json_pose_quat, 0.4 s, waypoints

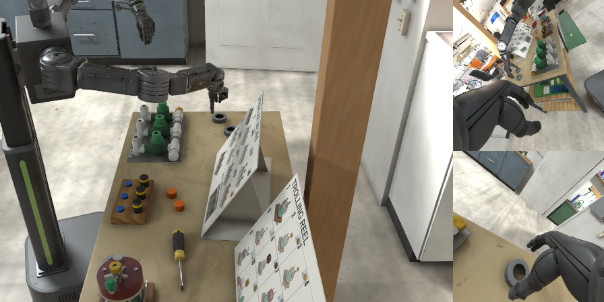R 620 -124 66, -1 0 -100, 56 83 -1, 76, tips 12 -5 104, 20 84 105, 6 83 105, -8 34 56, -18 33 50. L 443 281 203, 1 0 -100, -26 97 0, 31, tips 13 -17 105, 20 -61 105, 6 -61 105, -9 -34 55, -18 -32 50. Base. Camera 80 -1704 995, 29 77 -56, 94 -34 1
{"right": {"position": [0.620, -0.124, 0.066], "rotation": [0.006, -0.291, -0.957, 0.001], "gripper": 0.076, "thumb": [0.012, -0.005, 0.104], "index": [0.020, 0.084, 0.105], "middle": [0.006, 0.083, 0.105], "ring": [-0.008, 0.034, 0.056], "little": [-0.018, 0.033, 0.050]}, "left": {"position": [0.443, 0.281, 0.203], "rotation": [0.003, -0.130, 0.991, 0.000], "gripper": 0.031, "thumb": [0.013, -0.017, 0.105], "index": [0.020, -0.061, 0.105], "middle": [0.006, -0.061, 0.105], "ring": [-0.009, -0.034, 0.055], "little": [-0.018, -0.032, 0.050]}, "base": [0.000, 0.000, 0.000]}

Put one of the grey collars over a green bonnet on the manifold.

{"right": {"position": [0.634, -0.128, 0.045], "rotation": [0.001, -0.284, -0.959, 0.001], "thumb": [0.012, -0.005, 0.105], "index": [0.020, 0.083, 0.105], "ring": [-0.009, 0.034, 0.055]}, "left": {"middle": [0.005, -0.061, 0.105]}}
